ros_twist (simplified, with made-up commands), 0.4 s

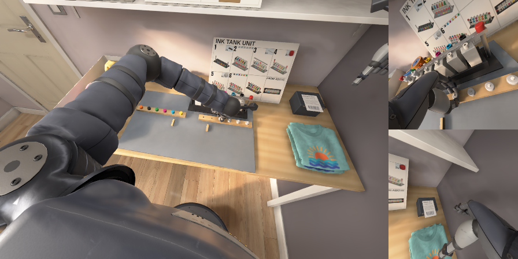R 701 -260 342, 0 0 -100, 89 -46 0, 96, tips 15 -12 123, 21 106 124, 4 106 125, -13 107 122, -28 104 102. L 589 122 36, 0 0 -100, -86 -52 0, 14, tips 14 -36 124, 24 -61 125, 6 -68 126, -10 -40 63, -21 -40 57. Base. Head 27 56. Camera 114 32 619, 50 25 -83, 46 -89 0

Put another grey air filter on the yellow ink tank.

right_twist: {linear: {x: 0.000, y: 0.000, z: 0.000}, angular: {x: 0.00, y: 0.00, z: 0.00}}
right_gripper: {position: 0.096}
right_thumb: {thumb_x: 0.000, thumb_y: 0.000, thumb_z: 0.000}
right_index: {index_x: 0.000, index_y: 0.000, index_z: 0.000}
right_middle: {middle_x: 0.000, middle_y: 0.000, middle_z: 0.000}
right_ring: {ring_x: 0.000, ring_y: 0.000, ring_z: 0.000}
right_little: {little_x: 0.000, little_y: 0.000, little_z: 0.000}
left_twist: {linear: {x: 0.028, y: 0.034, z: 0.140}, angular: {x: 0.00, y: 0.00, z: -0.13}}
left_gripper: {position: 0.000}
left_thumb: {thumb_x: -0.002, thumb_y: 0.010, thumb_z: 0.002}
left_index: {index_x: 0.000, index_y: 0.000, index_z: 0.000}
left_middle: {middle_x: 0.001, middle_y: -0.003, middle_z: 0.004}
left_ring: {ring_x: 0.000, ring_y: 0.000, ring_z: -0.006}
left_little: {little_x: -0.001, little_y: -0.001, little_z: -0.006}
cmd_vel: {linear: {x: 0.000, y: 0.000}, angular: {z: 0.000}}
head: {pan: 0.00, tilt: 0.00}
